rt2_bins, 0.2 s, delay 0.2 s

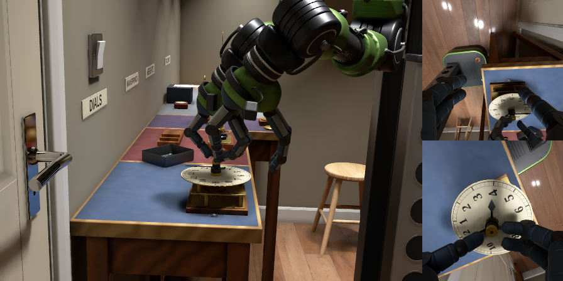R 368 242 94, 0 0 -100, -90 44 0, 22, tips 0 -20 130, 12 20 131, -12 18 130. L 327 405 142, -1 -24 -97, 98 -19 3, 74, tips 0 46 146, 12 -45 147, -12 -46 146. Base. Camera 417 1187 349, -4 -97 -23, -100 3 3

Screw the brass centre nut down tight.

0 127 128 124 128 128 128 230 128 132 127 128 124 127 128 124 128 128 128 128 128 128 128 106 128 128 128 128 128 128 128 128 128 128 128 128
